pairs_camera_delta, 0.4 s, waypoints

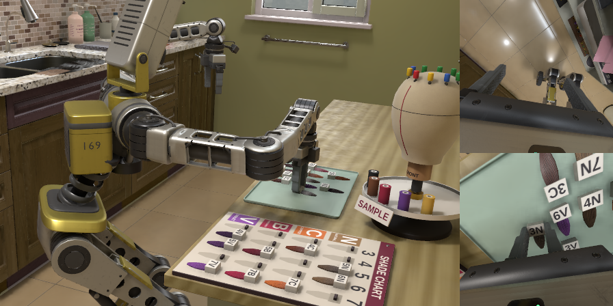R 189 87 1537, -5 95 31, 52 -24 82, 29. L -60 -233 1978, -5 95 31, 35 31 -89, 110. Base. Camera 568, 5 -95 -31

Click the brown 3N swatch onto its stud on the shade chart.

R: position x=+2 y=-19 z=-10 rotation rx=-0.2 ry=+0.4 rz=-0.2 grip=-29 | base forward=+0 left=+0 turn_left=+0.0
